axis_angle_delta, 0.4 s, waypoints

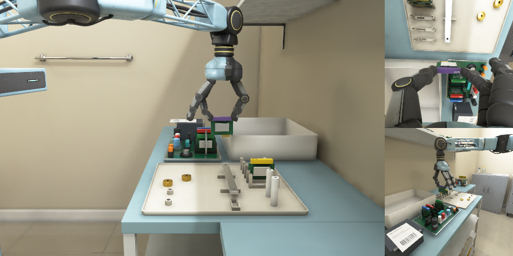R 807 131 166, -1 -1 -100, -99 -12 1, 52, tips 0 -39 176, 30 99 174, 0 37 178, -30 100 174. Camera 830 -856 321, -12 97 -20, 99 12 0

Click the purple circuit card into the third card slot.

position: -4.9 7.7 1.3; rotation: 0.08 1.00 0.05 0.6; gripper: 3.7; thumb: 0.0 1.6 -0.4; index: 0.0 -0.4 0.1; middle: 0.0 -2.5 -0.7; ring: 0.0 -0.5 0.2
